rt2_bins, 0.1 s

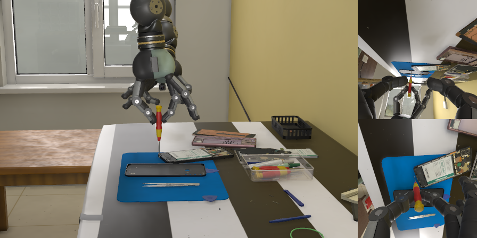R 329 70 801, 9 -7 -99, 99 6 9, 6, tips 0 -12 144, 23 78 145, 0 11 146, -23 78 145. L 348 270 788, 0 -71 -71, 100 0 0, 29, tips 0 24 129, 23 -102 129, 0 -23 131, -23 -103 129. Base. Camera 321 -1054 1051, 4 97 -22, 100 -4 0

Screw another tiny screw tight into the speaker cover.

0 128 128 128 128 127 129 255 128 128 128 128 128 128 128 128 128 128 128 128 128 128 128 128 128 128 196 128 128 128 128 128 128 128 128 128 128 128 128 128 128 128
